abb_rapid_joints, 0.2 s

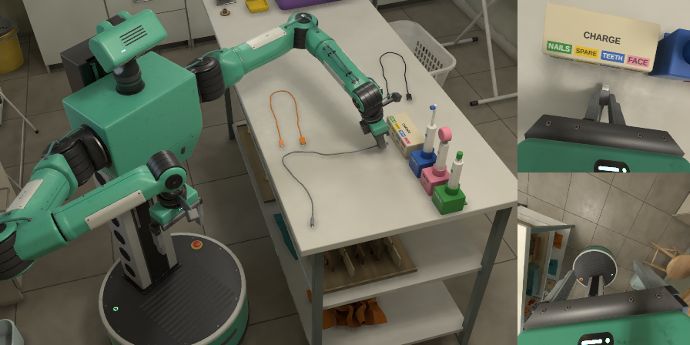R joints 112 49 -89 119 -68 99 -108, 461 -196 243, 0 0 -100, 0 -100 0, 110. L joints 100 86 -107 106 71 -80 80, 504 591 38, 15 25 -96, 84 -55 -1, 17. Torso joints 585. Base. Camera 1314 -726 1345, -53 50 -68, 72 69 -6
T_ROB_R: MoveAbsJ [112.3,49.0,-88.6,119.0,-68.2,98.5,-108.0], vmax, fine, tool0;
T_ROB_R: g_MoveTo 110.0;
T_ROB_L: MoveAbsJ [100.0,85.8,-107.3,106.3,71.5,-79.8,79.9], vmax, fine, tool0;
T_ROB_L: g_MoveTo 16.7;
Set_torso [584.5];
Set_base [0.0,0.0,0.0];

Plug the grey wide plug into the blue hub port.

T_ROB_R: MoveAbsJ [112.3,49.0,-88.5,119.1,-68.2,98.6,-108.0], vmax, fine, tool0;
T_ROB_L: MoveAbsJ [99.6,85.3,-107.1,103.9,71.9,-79.0,79.1], vmax, fine, tool0;
T_ROB_L: g_MoveTo 0.0;
